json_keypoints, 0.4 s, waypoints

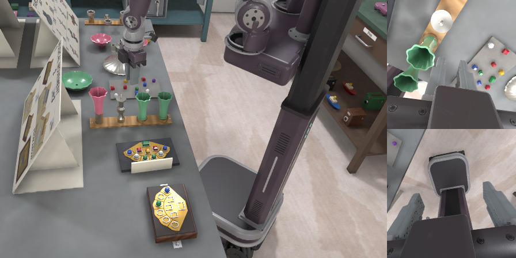R 343 -69 334, 0 0 -100, 0 -100 0, 94. L 369 351 157, 0 1 -100, 93 -37 -1, 21. Base. Camera -296 1208 906, 32 -68 -66, -84 -52 13
{"right": {"points": [343.2, -68.6, 453.7, 343.1, -11.9, 333.6, 343.1, -125.9, 333.8]}, "left": {"points": [369.7, 349.4, 277.4, 388.5, 343.0, 157.3, 350.4, 358.1, 157.5]}, "base": [0.0, 0.0, 0.000]}

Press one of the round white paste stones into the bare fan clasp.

{"right": {"points": [343.3, -68.6, 453.6, 343.2, -11.7, 333.5, 343.2, -125.7, 333.6]}, "left": {"points": [464.9, 316.5, 181.1, 483.4, 308.1, 61.0, 446.3, 325.5, 61.1]}}
